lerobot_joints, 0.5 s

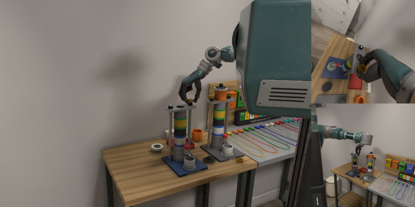R joints 98 130 -108 118 -77 52 140, 255 -469 298, -1 1 -100, 94 34 0, 25, tips 15 26 125, 23 65 126, 5 66 125, -10 43 56, -22 42 51. Torso joints 858. Base. Camera 169 578 595, 22 -93 -29, -97 -23 -1
{"j1.pos": 97.7, "j2.pos": 130.3, "j3.pos": -107.9, "j4.pos": 117.9, "j5.pos": -76.9, "j6.pos": 51.7, "j7.pos": 139.7, "grip.pos": 26, "thumb_x.pos": 15.2, "thumb_y.pos": 25.9, "thumb_z.pos": 124.8, "index_x.pos": 23.2, "index_y.pos": 65.2, "index_z.pos": 125.7, "middle_x.pos": 5.3, "middle_y.pos": 66.1, "middle_z.pos": 124.8, "ring_x.pos": -10.1, "ring_y.pos": 43.3, "ring_z.pos": 55.6, "little_x.pos": -22.1, "little_y.pos": 42.1, "little_z.pos": 50.5, "t1.pos": 857.7, "forward.pos": 0.0, "left.pos": 0.0, "turn_left.pos": 0.0}

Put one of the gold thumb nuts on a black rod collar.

{"j1.pos": 103.8, "j2.pos": 113.9, "j3.pos": -111.3, "j4.pos": 100.8, "j5.pos": -60.6, "j6.pos": 83.4, "j7.pos": 87.2, "grip.pos": 35, "thumb_x.pos": 15.2, "thumb_y.pos": 22.2, "thumb_z.pos": 123.9, "index_x.pos": 23.3, "index_y.pos": 71.4, "index_z.pos": 125.2, "middle_x.pos": 5.8, "middle_y.pos": 71.3, "middle_z.pos": 124.9, "ring_x.pos": -10.0, "ring_y.pos": 40.1, "ring_z.pos": 60.8, "little_x.pos": -21.6, "little_y.pos": 39.5, "little_z.pos": 56.4, "t1.pos": 857.7, "forward.pos": -0.1, "left.pos": -0.1, "turn_left.pos": 0.0}
